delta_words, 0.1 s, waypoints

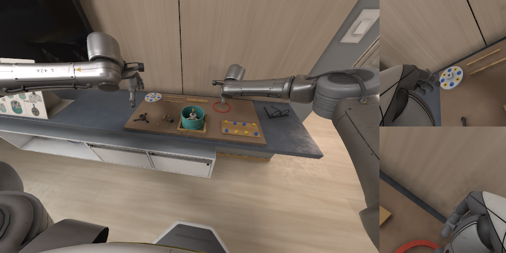R 203 448 670, 0 100 0, 15 0 99, 8, tips 17 34 122, 18 68 124, 7 47 80, -11 44 71. L -232 312 502, 0 100 0, 12 0 -99, 104, tips 7 22 127, 25 -124 128, 6 -125 128, -11 -125 124. Base. Head 9 45. Camera 481, 0 71 70, 100 0 0

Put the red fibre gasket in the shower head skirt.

R left 1 down 13 tipaway 0 close 1t500500500i500500500m500500499r500500500 L right 0t500501500i500499500m501501500r500501500 B500500500 E501500
